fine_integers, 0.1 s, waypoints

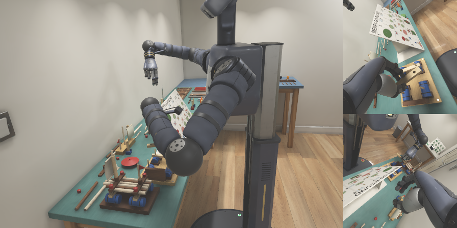R 387 -330 358, 2 0 -100, -15 99 0, 22, tips 15 28 125, 24 65 125, 7 65 125, -10 40 66, -21 39 60. L 342 74 176, 0 1 -100, 0 100 1, 11, tips 16 -33 125, 24 -59 125, 6 -58 125, -10 -43 56, -22 -42 51. Base. Camera 250 971 620, 4 -94 -33, -100 -2 -7
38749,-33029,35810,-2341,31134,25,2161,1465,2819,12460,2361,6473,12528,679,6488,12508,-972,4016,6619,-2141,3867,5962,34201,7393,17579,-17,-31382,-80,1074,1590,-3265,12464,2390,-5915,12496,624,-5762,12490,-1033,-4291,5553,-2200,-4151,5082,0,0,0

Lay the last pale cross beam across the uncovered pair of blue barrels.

38824,-32969,35836,-2345,31135,9,2036,1454,2832,12459,2348,6412,12525,673,6413,12498,-982,4127,6517,-2120,3869,5975,34184,7420,17584,-14,-31389,-68,0,1591,-5265,11764,2165,-5103,12261,544,-4636,11934,-974,-4167,5650,-2128,-4068,5137,488,-65,-2451
